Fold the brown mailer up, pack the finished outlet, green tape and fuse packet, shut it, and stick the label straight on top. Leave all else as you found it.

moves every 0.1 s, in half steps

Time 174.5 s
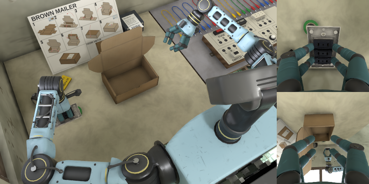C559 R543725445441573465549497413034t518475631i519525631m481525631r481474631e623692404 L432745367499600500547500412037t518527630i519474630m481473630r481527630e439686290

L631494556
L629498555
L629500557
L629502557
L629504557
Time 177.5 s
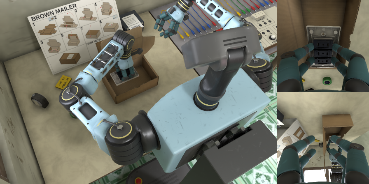C559 R533725466441573464549496413034t518475631i519525631m481525631r481474631e614692424 L490747419500600500549500413037t518527630i519474630m481473630r481527630e453695352

hold
hold
hold
hold
hold
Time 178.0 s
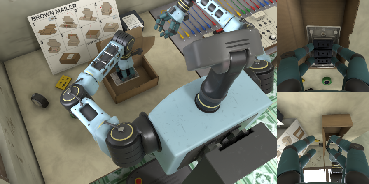C559 R533726466441573464548496413034t518475631i519525631m481525631r481474631e613692424 L490747419500600500549500413037t518527630i519474630m481473630r481527630e453695352

hold
hold
hold
L499528497
L497556497
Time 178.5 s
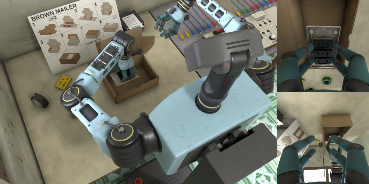C559 R534725466441573464548496413034t518475631i519525631m481525631r481474631e613692424 L490747419500600500549500413037t518527630i519474630m481473630r481527630e453695352

L497580495
L495586494
L497580495
L497568495
L497548497
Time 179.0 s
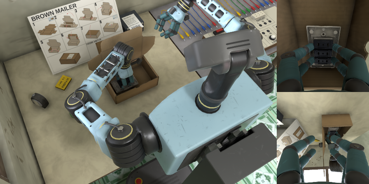C559 R534725466441573465548496413034t518475631i519525631m481525631r481474631e613692424 L490764419500600499549500413037t518527630i519474630m481473630r481527630e456701350

L499532497t500488497i500520493m500520493r500479493
L499516497t500496499i500507498m500507498r500493498
Lt500499500i500501500m500501500r500499500
L499502496t500499500i500501500m500501500r500499500
Lt500501500i500499500m500499500r500501500
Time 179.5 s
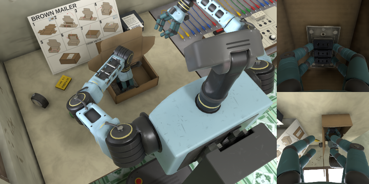C559 R534725465441573464548496413034t518475631i519525631m481525631r481474631e613692424 L489768419500600500549500413040t518528630i519472631m481472631r481528631e457703350

Lt500503500i500498500m500498500r500503500
Lt500504500i500497500m500497500r500504500
Li500497500m500497500
Lt500501500i500497500m500498500
Lm500499500
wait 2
Lt500504500i500493500m500495500r500505500
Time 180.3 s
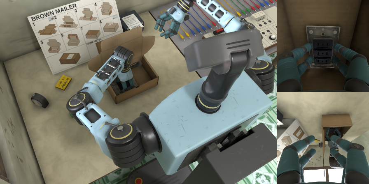C559 R534725465441573464548496413034t518475631i519525631m481525631r481474631e613692424 L489769418500600500549500413047t518532630i519468631m481468631r481532630e457703349

Lt500505500i500492500
Li500491500m500495500r500505500
Li500497500
L499494497t500502501i500500501
L497474497i500502501r500501501
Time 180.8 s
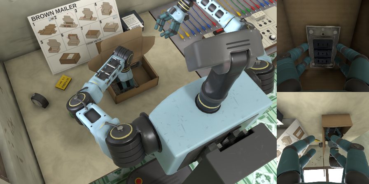C559 R534725466441573464548496413034t518475631i519525631m481525631r481474631e613692424 L489768418500600500549500413060t518537631i519461631m481463631r481537630e457703350

L494448494i500502500
L490416491i500501500e475468500
L481392486e465458497
L460392468
L435408448
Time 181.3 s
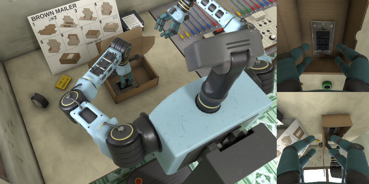C559 R534725466441573464548496413034t518475631i519525631m481525631r481474631e613692424 L486752416500600501549501413060t518538631i519462631m481463631r481538631e451697348

L409442428
L395470415t500503500i500497500m500496501r500503500
L387490406
L383496405m500497500
L381496406e447470389
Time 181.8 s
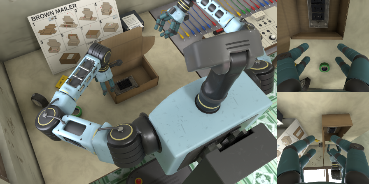C559 R533725465441573464548496413034t518475631i519525631m481525631r481474631e613692424 L466745400500600501548501413065t518541631i519460631m481460631r481540631e436694329

L379492412
L377490418
L379494424
L398516439
L422544455
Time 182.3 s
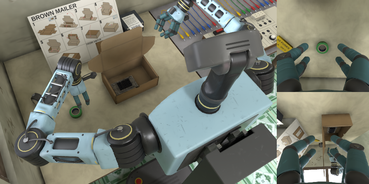C559 R533725465441573464548496413034t518475631i519525631m481525631r481474631e613692424 L441744384500600501548500413065t518541631i519459631m481459631r481540631e429687307

L455568471
L477578487
L494580494
L501574498
L501552498
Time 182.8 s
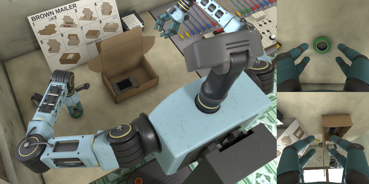C559 R533725465441573465548496413034t518475631i519525631m481525631r481474631e613692424 L435760380500600500549500413065t518541631i519459631m481459631r481540631e430690305

hold
L501508496
hold
hold
hold
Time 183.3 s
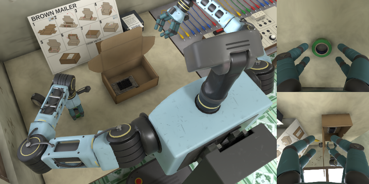C559 R533725465441573465548496413034t518475631i519525631m481525631r481474631e613692424 L435763380500600500549500413065t518541631i519459631m481459631r481540631e431691305

hold
L500520500i500501500m500502500r500499500
L498540499t500496500i500507500m500507500r500493500
L500546500i500505500m500505500r500496500
L500536500t500495500i500505500m500505500r500495500
L501520498t500498500
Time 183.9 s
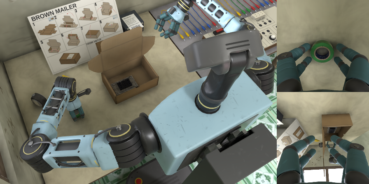C559 R533725465441573465548496413034t518475631i519525631m481525631r481474631e613692424 L435770380500600500549500413056t518537631i519464631m481464631r481536631e432694306

L501510498t500492499i500513498m500513498r500487498
L501502498t500499500i500501500m500501500r500499500
Lt500499500
Li500495501m500495501r500505500
Lt500497500i500504500m500504500r500496500
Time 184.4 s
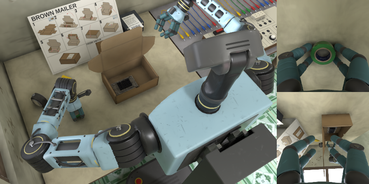C559 R533725465441573465548496413034t518475631i519525631m481525631r481474631e613692424 L435771380500600500549500413050t518534631i519467631m481467631r481533631e432694307

Lt500492499i500514498m500513498r500486498
Lt500497500i500504500m500504500r500496500
Lt500492499i500511498m500511498r500488498
Lt500499500i500499500m500499500r500501500
Lr500501500
Lt500495499i500509498m500509499r500491498
Lt500488497i500520495m500519495r500480495
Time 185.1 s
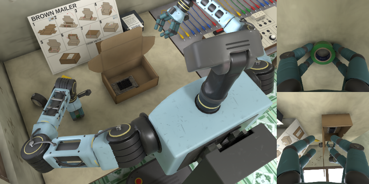C559 R533725465441573465548496413034t518475631i519525631m481525631r481474631e613692424 L435771380500600500549500413042t518529631i519471631m481472631r481529631e432694307

Lt500483495i500527491m500527491r500473491
hold
Lm500525492
hold
L503488499
L503466499
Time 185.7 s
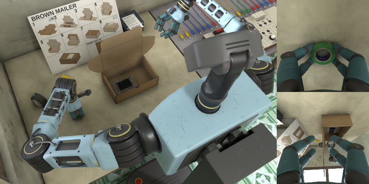C559 R533725465441573464548496413034t518475631i519525631m481525631r481474631e613692424 L435771380500600500549500413038t519527630i519473631m481474631r481527631e432694306

L501436498e489472495
L501406498
L504384499
L511372504
L536392518
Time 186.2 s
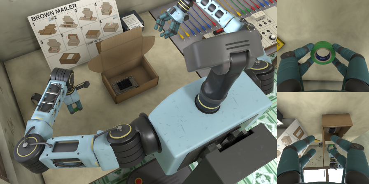C559 R533725465441573464548496413034t518475631i519525631m481525631r481474631e613692424 L435752381499600501549501413038t519527630i519473631m481474631r481527631e429687304

L572432537
L604474556
L621498567
L626506573e530530604
L625506575
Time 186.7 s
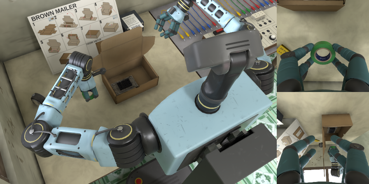C559 R533725465441573465548496413034t518475631i519525631m481525631r481474631e613692424 L455745392500600500549500413038t519527630i519473631m481474631r481527631e432691319

L623502576
L622500578
L620498579
L620498579
L620498579
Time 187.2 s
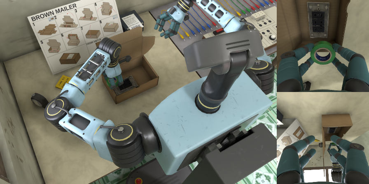C559 R533725465441573465548496413034t518475631i519525631m481525631r481474631e613692424 L480745409500600499549499413038t519527630i519473631m481474631r481527631e444695342

L620498579
L620500577e599490592
L618500579
L602510568
L577524549
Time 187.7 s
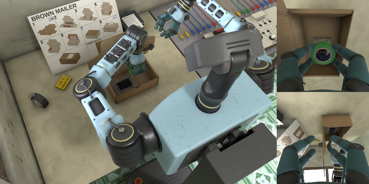C559 R534725466441573465548496413034t518475631i519525631m481525631r481474631e613692424 L504745426499600499549499413038t519527630i519473631m481474631r481527631e465694361

L547530529
L521524513
hold
hold
hold
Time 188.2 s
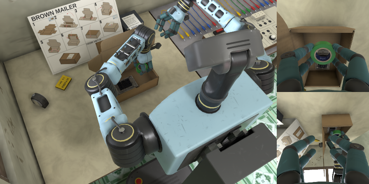C559 R533725465441573464548496413034t518475631i519525631m481525631r481474631e613692424 L510750430500600500549500413038t519527630i519473631m481474631r481527631e472694364

hold
hold
hold
L497498495
L495496494
hold
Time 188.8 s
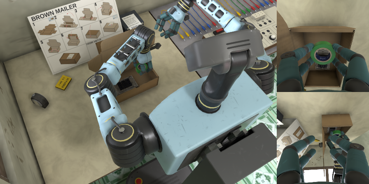C559 R534725466441573464548496413034t518475631i519525631m481525631r481474631e613692424 L510750430500600500549500413038t519527630i519473631m481474631r481527631e472694364

hold
hold
hold
L499526497
L501554498
L501576498t500485497m501525491r501475492
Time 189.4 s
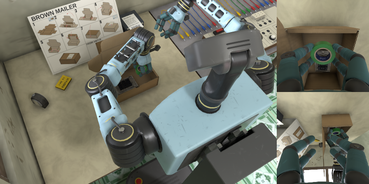C559 R534725465441573464548496413034t518475631i519525631m481525631r481474631e613692424 L510755430500600500549500413038t519527630i519473631m481474631r481527631e472696363

L501582498
L501574498
L501560498
L499542496
L499530496t500489497i501520494m501519494r501481494
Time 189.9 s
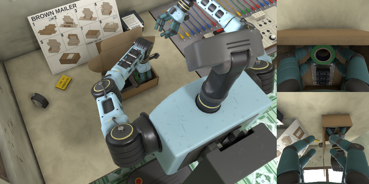C559 R534725466441573464548496413034t518475631i519525631m481525631r481474631e613692424 L510768430500600500549500413038t519527631i519473631m481474631r481527631e477701362

Lt500496500i500507499m500507499r500493499
Lt500501500i500499500m500499500r500501500
Lt500501500i500499500m500499500r500501500
hold
Lt500502500i500498500m500498500r500502500
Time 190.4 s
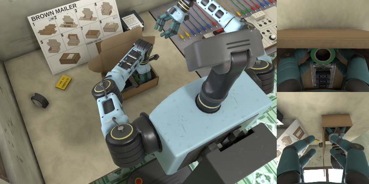C559 R534725466441573464548496413034t518475631i519525631m481525631r481474631e613692424 L510770430500600500549500413043t519530631i519471631m481471631r481530631e477701362

Lt500505500i500495500m500494500r500505500
Lt500506500i500494500m500493500r500506500
Lt500503500i500496500m500495500r500504500
Lm500498500r500501500
L499500497500498500500
hold
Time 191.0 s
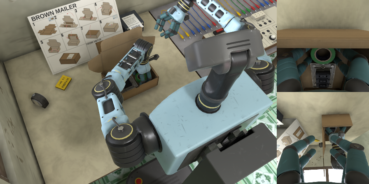C559 R534725466441573464548496413034t518475631i519525631m481525631r481474631e613692424 L510770430500600500549500413053t519535631i519466631m481465631r481534631e477701362

Lt500504500i500496500m500496500r500504500
hold
hold
hold
L499494496
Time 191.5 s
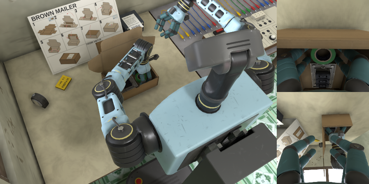C559 R534725466441573464548496413034t518475631i519525631m481525631r481474631e613692424 L510770430500600500549500413060t519538631i519462631m481462631r481538631e478701362

L497474495
L494448494e478480504
L490414493e465468504
L483392488e456462501
L463386476503496499500e435466488
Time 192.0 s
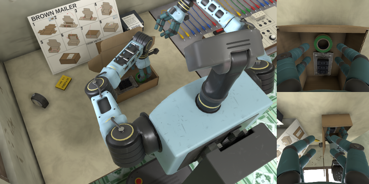C559 R534725466441573464548496413034t518475631i519525631m481525631r481474631e613692424 L508756429500600501549501413060t519538631i519462631m481462631r481538631e472697362

L437398461505490497500
L408430444508484494500
L387464431511480493500
L375488423511476491500
L369496421511476491500t500504500i500496500m500496500r500504500
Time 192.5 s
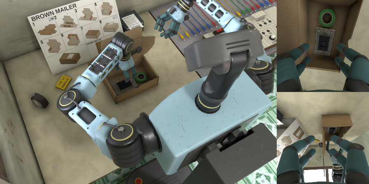C559 R533725465441573464548496413034t518475631i519525631m481525631r481474631e613692424 L488745418504600509560505420060t519539631i519462631m481462631r481538631e451696349

L369500421511476491500
L369500421511476493500e422490375
L369500423513474493500e431478372
L368498425513474493500
L365500441513474492500
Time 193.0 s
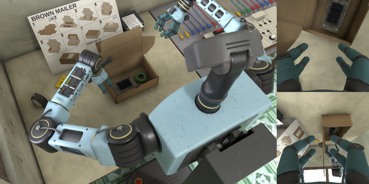C559 R533725465441573464548496413034t518475631i519525631m481525631r481474631e613692424 L461745402507598520574508433068t519542631i519458631m481458631r481542631e434695321

L362500459514474490500
L358500485514474488500
L357498508514474488500
L363496535512474487500
L373492559514474488500
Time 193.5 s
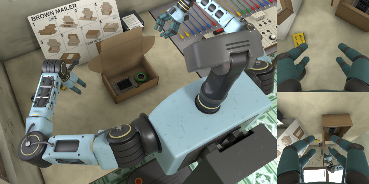C559 R533725465441573465548497413034t518475631i519525631m481525631r481474631e613692424 L432745403512595530585506448068t519542631i519458631m481458631r481542631e431691308

L390488583515472486500
L409492597515474486500
L432514590512478489500
L455542570508484494500
L477566541505490497500
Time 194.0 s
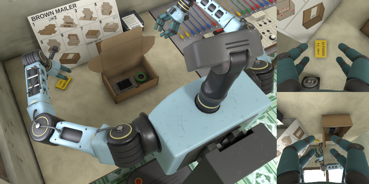C559 R533725466441573465548496413034t518475631i519525631m481525631r481474631e613692424 L415748420515590540593501463068t519542631i519458631m481458631r481542631e435693325

L490578520
L498582506
L502576501
L504554499
hold
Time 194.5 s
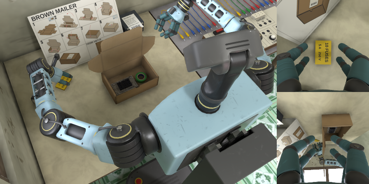C559 R533725465441573465548496413034t518475631i519525631m481525631r481474631e613692424 L414762422515590541593501464068t519542631i519458631m481458631r481542631e440698331

hold
hold
hold
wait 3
L504498499
hold
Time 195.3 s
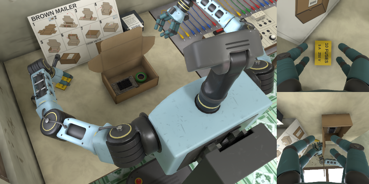C559 R533725465441573464548496413034t518475631i519525631m481525631r481474631e613692424 L414763422515590541593501464068t519542631i519458631m481458631r481542631e440699331

hold
hold
hold
L506514506502500501500t500497500i500504500m500504500r500496500
L508528513t500493500i500510500m500510500r500490500
L508536513503500499500t500495500i500505500m500505500r500495500
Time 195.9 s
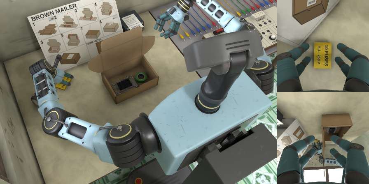C559 R533725465441573465548496413034t518475631i519525631m481525631r481474631e613692424 L415766423515590541593501464058t519538631i519463631m481463631r481537631e441699333

L506530508i500504500m500504500r500496500
L502518501502500501500t500499500i500499500m500499500r500501500
hold
hold
hold
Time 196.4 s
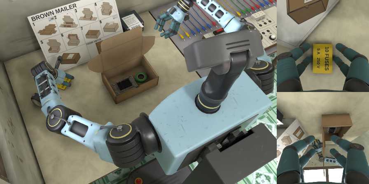C559 R534725465441573465548497413034t518475631i519525631m481525631r481474631e613692424 L415769424515589542593501464056t519536631i519464631m481464631r481536631e443700336

Lt500495500i500505500m500505500r500495500
hold
Lt500499500i500502500m500502500r500497500
Lt500496499i500507499m500508499r500490499
Lt500492499i500513498m500513498r500485498
Lt500489498i500516497m500516497r500482497
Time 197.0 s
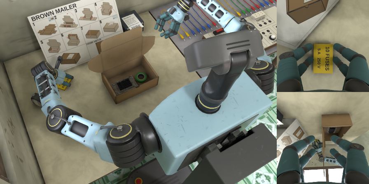C559 R533725465441573465548496413034t518475631i519525631m481525631r481474631e613692424 L415769424515589542593501464040t519529630i519472631m481470631r481532631e443700336

Lt500497500i500502500m500499500r500501500
Lt500501501i500499501m500504500r500495500
Lt500499500i500502499m500510498r500490498
Lt500494499i500510497m500517496r500484497
L503498499i500510497r500483497
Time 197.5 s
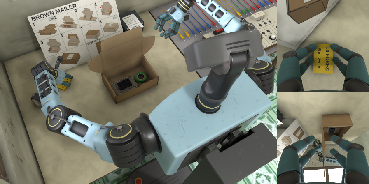C559 R533725465441573464548496413034t518475631i519525631m481525631r481474631e613692424 L415769424515589542593501464026t519523630i519481629m481471631r481532631e443700336

L501478498
L501454498t500506501i500489503m500504500r500493500e483482488
L501416498t500506502r500492500e471470478
L504390495500502500500m500505500r500491500
L510378482500510500500m500507500r500490499
